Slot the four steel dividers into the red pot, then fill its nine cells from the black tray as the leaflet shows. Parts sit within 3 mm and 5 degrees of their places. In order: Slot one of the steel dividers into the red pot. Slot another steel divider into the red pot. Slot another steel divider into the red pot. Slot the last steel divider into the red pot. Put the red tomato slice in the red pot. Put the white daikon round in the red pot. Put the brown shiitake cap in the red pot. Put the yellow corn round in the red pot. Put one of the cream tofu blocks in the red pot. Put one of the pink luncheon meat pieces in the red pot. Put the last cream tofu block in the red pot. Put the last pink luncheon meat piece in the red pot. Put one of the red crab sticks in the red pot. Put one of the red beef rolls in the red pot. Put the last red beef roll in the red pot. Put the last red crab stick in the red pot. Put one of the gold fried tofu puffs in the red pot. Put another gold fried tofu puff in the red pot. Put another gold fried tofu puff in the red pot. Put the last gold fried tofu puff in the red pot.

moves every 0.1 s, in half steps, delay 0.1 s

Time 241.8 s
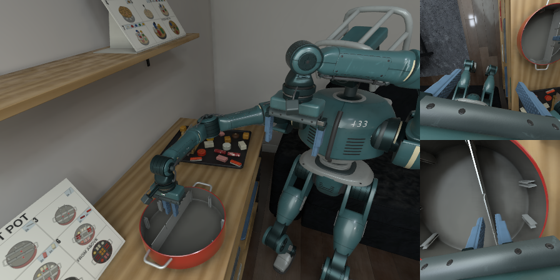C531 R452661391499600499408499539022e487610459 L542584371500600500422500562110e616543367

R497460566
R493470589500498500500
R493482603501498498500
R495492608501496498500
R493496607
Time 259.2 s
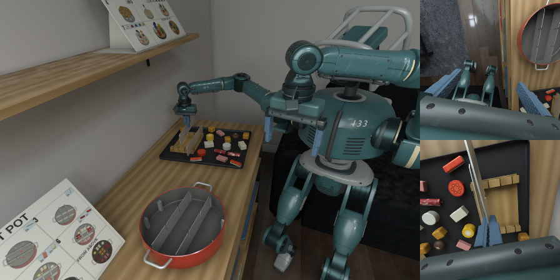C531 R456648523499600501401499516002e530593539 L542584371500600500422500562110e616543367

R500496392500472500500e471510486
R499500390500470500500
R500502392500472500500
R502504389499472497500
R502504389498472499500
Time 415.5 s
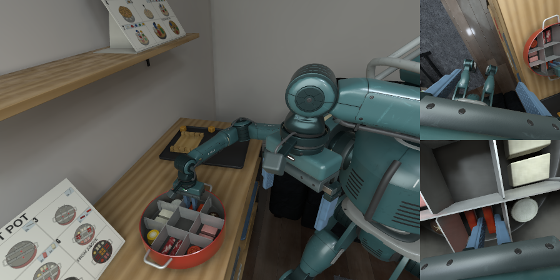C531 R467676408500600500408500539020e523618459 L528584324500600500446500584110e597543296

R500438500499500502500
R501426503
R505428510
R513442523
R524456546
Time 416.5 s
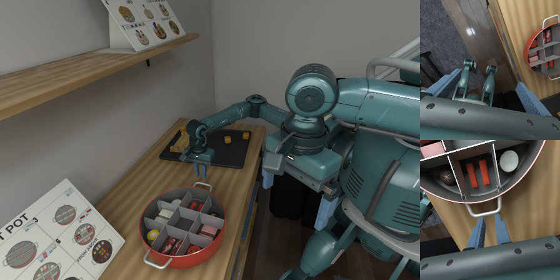C531 R480654434498600500407498538020e543595477 L528584324500600500446500584110e597543296

R552504598
R553506598500498500500e582446521
R553506598500498500500
R552506598
R553506600501498498500
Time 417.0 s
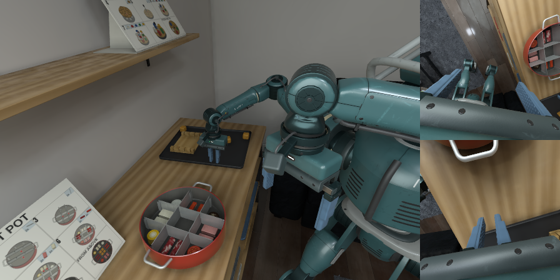C531 R494656460499600500407499536020e564580482 L528584324500600500446500584110e597543296

R552506598
R552504598500498500500
R553506598500496500500
R553506598e549502504
R552506598e543508504
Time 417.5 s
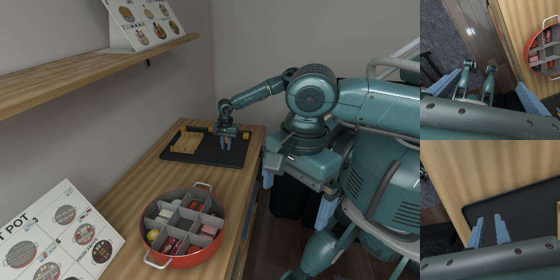C531 R508658487499600500406499534020e580577483 L528584324500600500446500584110e597542296

R552506598500498500500
R553506598
R553506598501498498500
R552506598
R552506598502498501500
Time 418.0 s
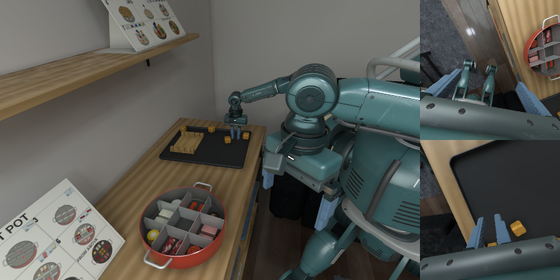C531 R522659514500600500405500532020e587580483 L528584324500600500446500584110e597542295

R552506596502496501500
R552504596
R547506592
R540506577500498500500
R530504555
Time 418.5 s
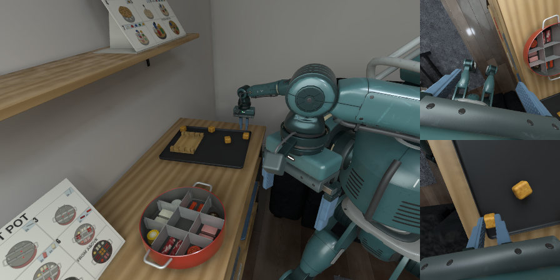C531 R535661538500600500405500530020e586587485 L528584324500600500446500584110e597542296

R518500534
hold
hold
hold
hold
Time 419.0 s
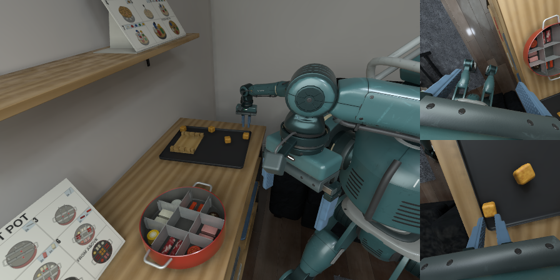C531 R538661543500600500405500530020e585589486 L528584324500600500446500584110e597542296

R500516500501500498526
R502530501
R500538500e504526501
R500538500e501526503
R498538499
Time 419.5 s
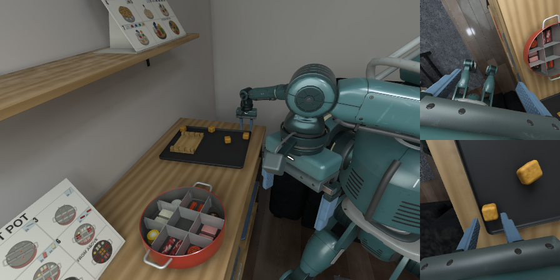C531 R538668543500600501405500530046e584594486 L528584324500600500446500584110e597543296

R500536500
R500524500
hold
hold
hold
hold
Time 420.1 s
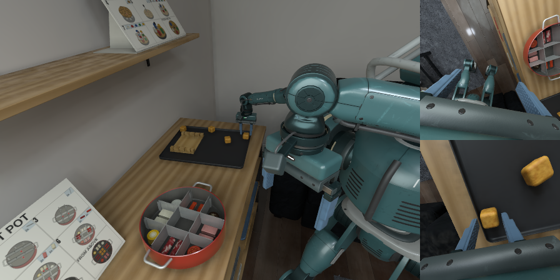C531 R538673543500600501405500530046e583596487 L528584324500600500446500584110e597543296

R500500500502502501497
R500500500502500501496
R500500500500500500497
R500500500
R500500500500500500497
hold
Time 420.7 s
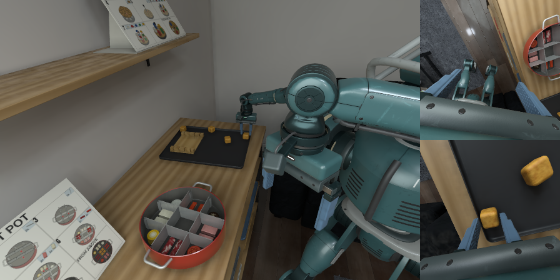C531 R538673543500600501405500530037e584596487 L528584324500600500446500584110e597543296

R500500500500500500497
hold
R500500500500500500497
hold
R500496500
R500474500
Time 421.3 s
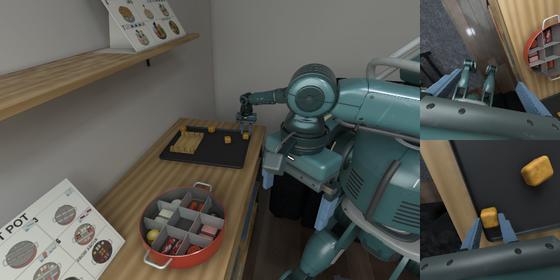C531 R538673543500600501405500530034e584596487 L528584324500600500446500584110e597543296

R501448498
R498424493
R492414487
R484420471
R474436453499500502500
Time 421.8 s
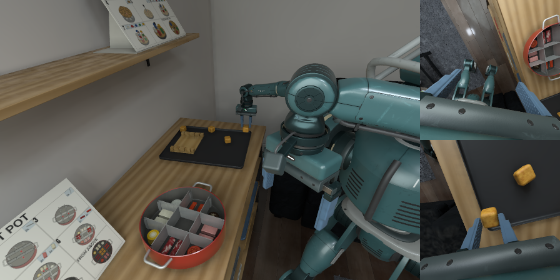C531 R537656541500600501405500530033e587585485 L528584324500600500446500584110e597543296

R464454431
R457468414499502504500e523466487
R452484406501502504500e519470487
R448496402501502504500e510476491
R447502400501502504500e498480493
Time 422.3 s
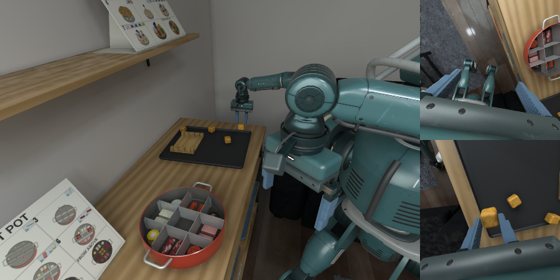C531 R526647519497600502405497531033e591575481 L528584324500600500446500584110e597542296

R448504402501502504500e491484495
R450504403501502504500
R449504401
R447504400501502504500
R447504402501502504500
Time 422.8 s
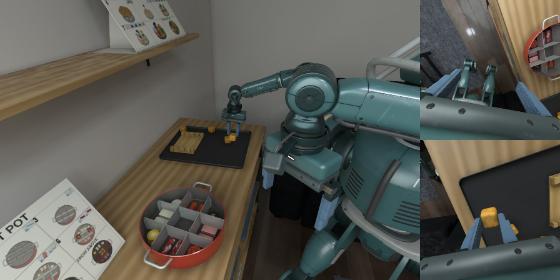C531 R512648492494600503406493533033e586570480 L528584324500600500446500584110e597542296

R449504401501502504500
R449504401501502504500e453504501
R449504401501502504500
R448504402501500504500
R448504402501500504500
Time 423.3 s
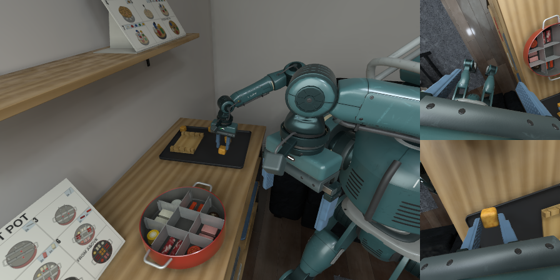C531 R498649465490599504407489534033e572570479 L528584324500600500446500584110e597543296

R449504401501502504500
R449504401501502504500
R449504401501502504500e418548493
R448504402501502504500e414568492
R448504402501502504500e410588484
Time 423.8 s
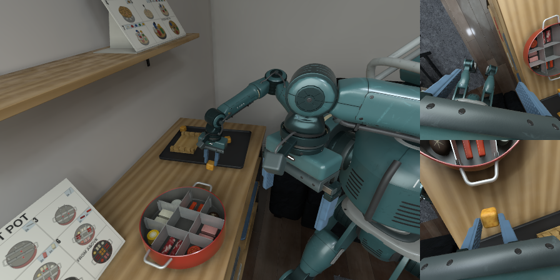C531 R485649438486599505408485535033e550581478 L528584324500600500446500584110e597542296

R449504401501502504500
R449506401501502504500
R448506402501502504500e407644431
R449506401501500504500
R448502398501500504500
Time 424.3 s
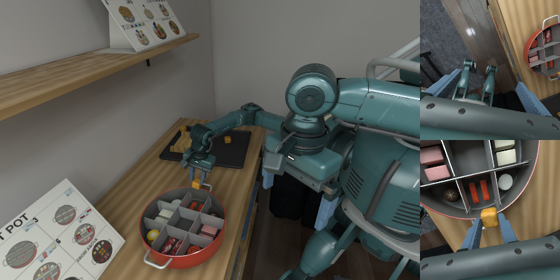C531 R471650412483598506409482537033e525615463 L528584324500600500446500584110e597543296

R450506397501502504500e433548399
R453506402e444514409
R456504411503500505500e453496419
R466504432e467498434
R477502454
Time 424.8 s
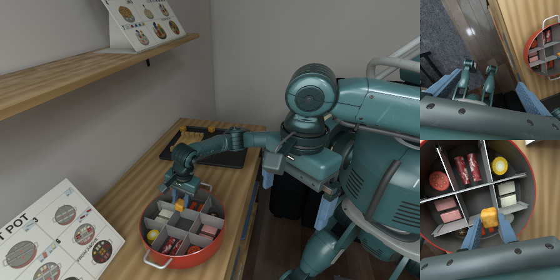C531 R458651386480598508410478538033e511621439 L528584324500600500446500584110e597542296

R488502479499500502500
hold
hold
R500500500
R501502498
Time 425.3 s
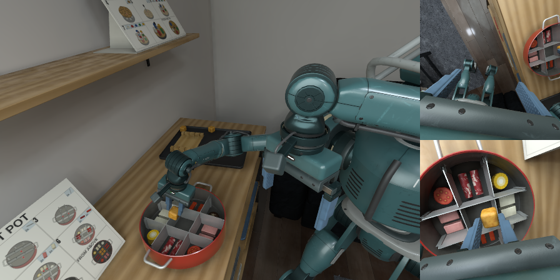C531 R456651382479597508410477538033e510621436 L528584324500600500446500584110e597542296

R503518499
R503536499
R502548501
R500554500
R500556500
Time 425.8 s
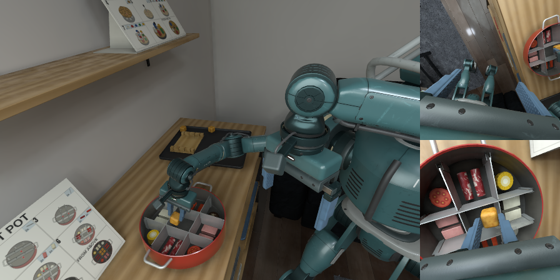C531 R457661382479597508410477538033e511624437 L528584324500600500446500584110e597542296

R500554500
R500544500
R499532502
R497516501
hold
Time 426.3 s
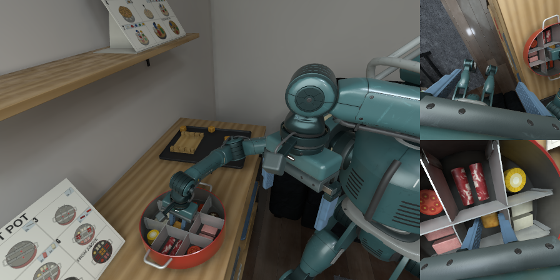C531 R456671382479597508410477538033e513627438 L528584324500600500446500584110e597542296

hold
hold
R500500500500500500503
hold
R500486500
R500462500
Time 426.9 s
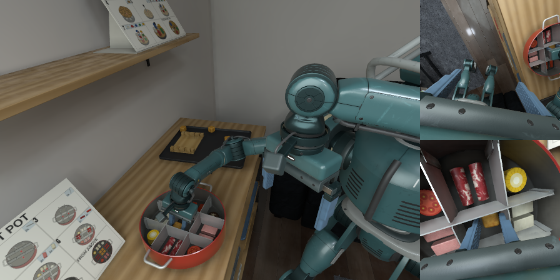C531 R456671382479597508410477538036e513627438 L528584324500600500446500584110e597542296

R501444503
R503438505
R506444519500504500500
R513452538499508497500
R522464560499512497500
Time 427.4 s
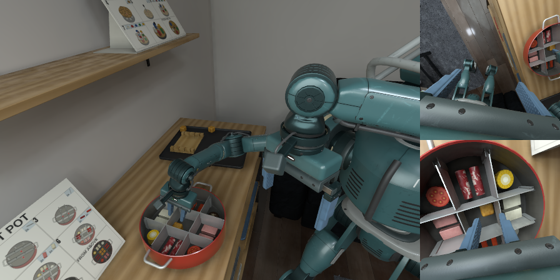C531 R457657385479597508411477540036e512622441 L528584323500600500446500584110e597542296

R529476584499518497500
R535490596499520496500
R536498601497520495500
R537502603497520495500
R538504601499520496500
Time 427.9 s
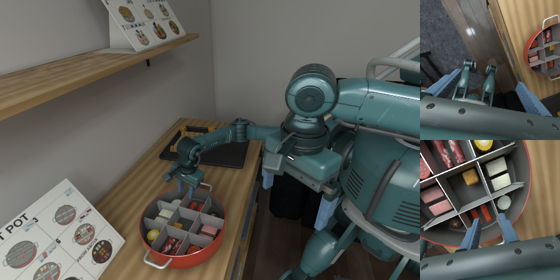C531 R466653409484598510418481554036e524613462 L528584324500600500446500584110e597543296

R538504601499522497500
R536506601497522497500
R536506601497520497500
R536506601497520497500
R536504601497522497500
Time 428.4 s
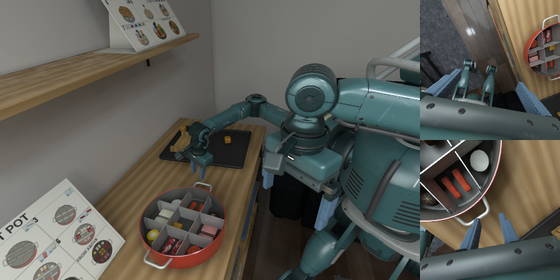C531 R475655436488599510430485570036e544591477 L528584324500600500446500584110e597542296

R538504601497522497500
R536506601497520497500
R536506601497520497500
R536506601497520497500
R538506601497522497500
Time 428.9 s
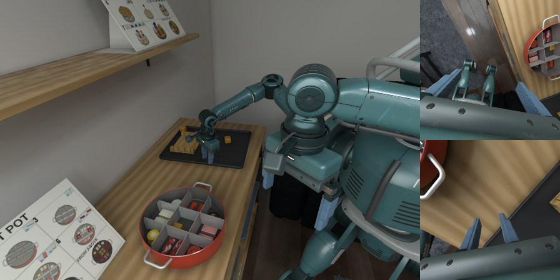C531 R485656464493599509444489582036e559578480 L528584324500600500446500584110e597542296

R538506601497522497500
R536506599496520499500e533496507
R534506600496520499500e529504508
R536506601496520499500
R536506599497520497500
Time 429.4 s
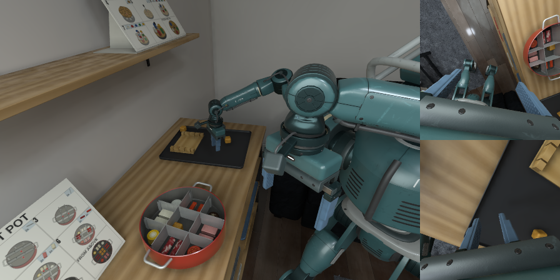C531 R495658491497600506462494592036e568577481 L528584324500600500446500584110e597543296

R536506599497520497500
R536506601496520499500
R536506601498520499500
R535506596498520499500
R533508591496520499500
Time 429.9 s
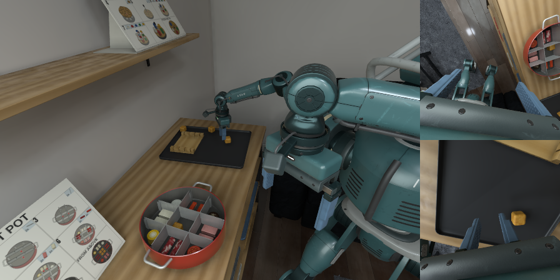C531 R505660518500600503480497598036e568582483 L528584324500600500446500584110e597543296

R527506577498516499500
R519504557500512500500
R512500534500506500500
R504500512500502500500
R501500503
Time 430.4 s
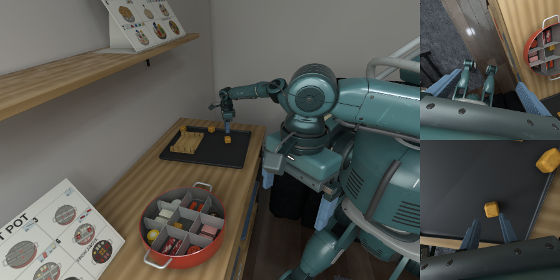C531 R510661534500600500491500600036e563588484 L528584324500600500446500584110e597543296

hold
hold
R501516503500500500510
R501532503
R500542500
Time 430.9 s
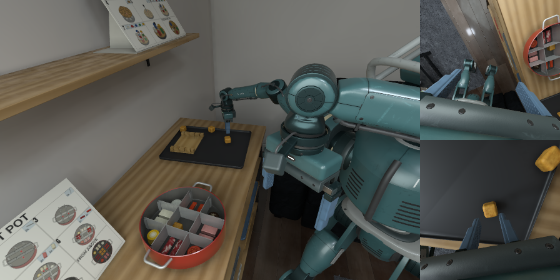C531 R510664534500600500491500600045e563589484 L528584324500600500446500584110e597543296

R500544500
R502540501
R501530503
R500516500
hold
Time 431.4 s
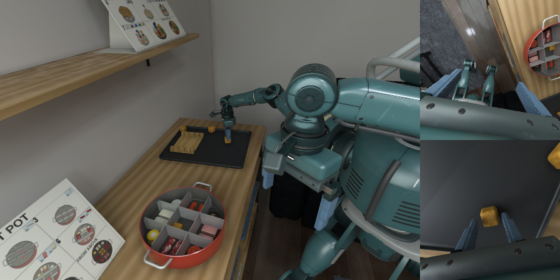C531 R510673534500600500491500600046e561593484 L528584324500600500446500584110e597543296

R500500500
hold
R500500500500502500497
R500500500500502500496
R500500500500500500497
hold
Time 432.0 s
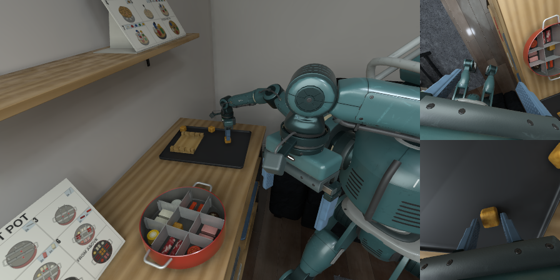C531 R510673534500600500491500600040e561593484 L528584324500600500446500584110e597543296

R500500500500500500497
hold
R500500500500500500497
hold
R500500500500500500497
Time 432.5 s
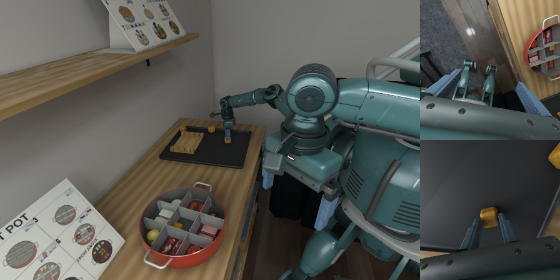C531 R510673534500600500491500600034e561593484 L528584324500600500446500584110e597543296

hold
R500496500
R500474500
R500450500
R499426496500498500500e521472501
R496416486500496500500
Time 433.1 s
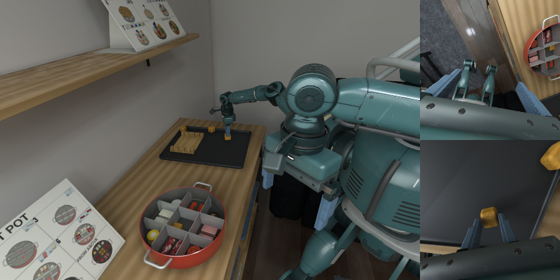C531 R510664534500600500491500600033e563589484 L528584324500600500446500584110e597543296

R493422472502494501500
R484436454502490501500
R476452433502486501500
R469466416504482501500
R467482404504478501500
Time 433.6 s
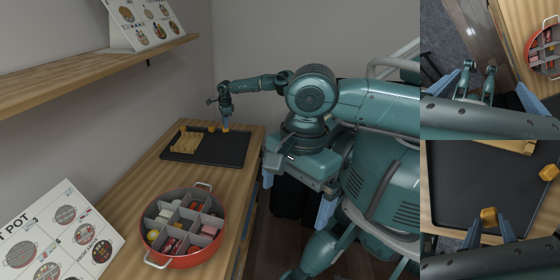C531 R505648520499600503480497598033e570576482 L528584324500600500446500584110e597543296

R464494399504478501500
R463502397504478501500e500484494
R464504399504478501500e493492496
R464504399502478501500e487496496
R462506399502478501500
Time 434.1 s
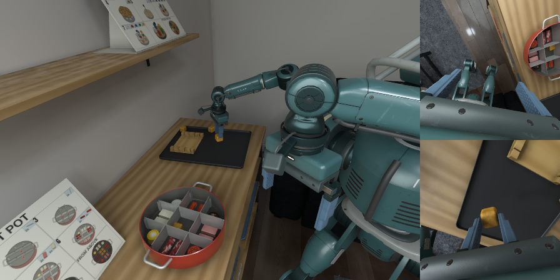C531 R496647492497600507460493591033e570572480 L528584324500600500446500584110e597543296

R462506399503478503500
R463506397503478503500
R464504399503478503500
R464504399504476501500
R462504399503476503500e450530498
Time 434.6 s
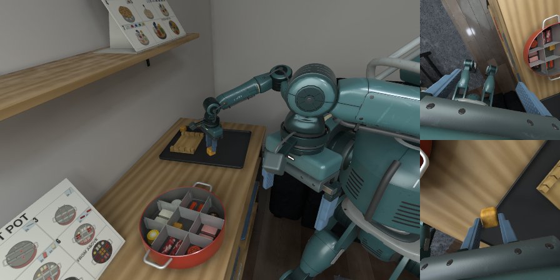C531 R486648464493599509442488580033e560573478 L528584324500600500446500584110e597543296

R462506399503478503500
R462504399503478503500
R465506397503478503500
R463506397503478503500
R462506399501478503500
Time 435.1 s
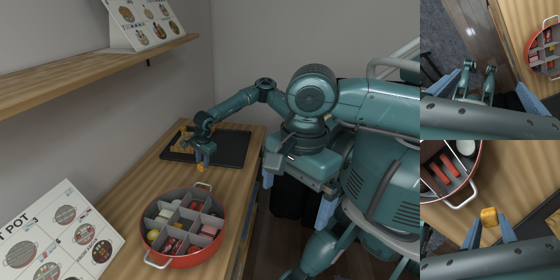C531 R476649437488599511427484566033e543587476 L528584324500600500446500584110e597542296

R463506397501478504500
R465506397503478505500e420646437
R462506399503478505500e428622421
R462504394501476504500e433580412
R466506400501478503500e444536422
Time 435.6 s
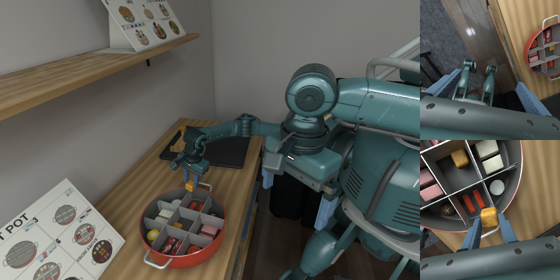C531 R466651409482598509415480549033e523620459 L528584324500600500446500584110e597542296

R467504409503480503500e452510431
R476502428501484504500
R484502453499490504500
R492502478499496502500
R498502493
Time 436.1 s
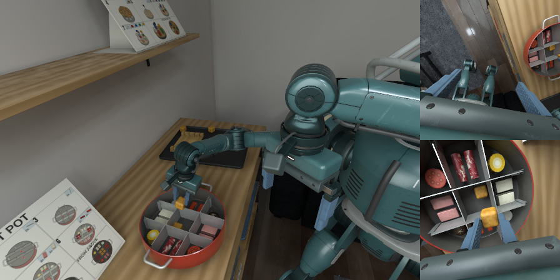C531 R461651392478597508411477539033e515622446 L528584324500600500446500584110e597543296

hold
hold
R500518500
R502538501500498500500
R502550501
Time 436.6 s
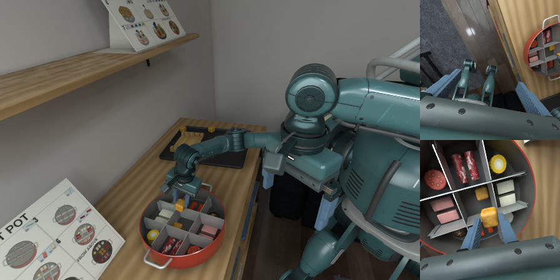C531 R461655392478597508410477538033e515623446 L528584324500600500446500584110e597543296

R500552500
R500554500
R500554500
R500544500
R500532500
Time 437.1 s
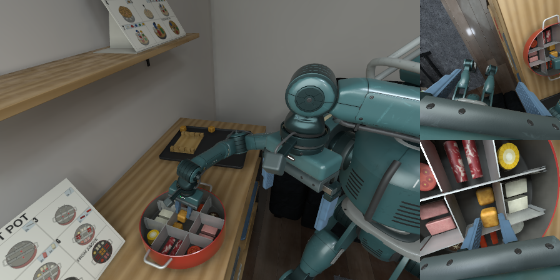C531 R461669392478597508410477538033e517627448 L528584324500600500446500584110e597543296

R499516502
hold
R500500500
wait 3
R500500500500500500503
hold
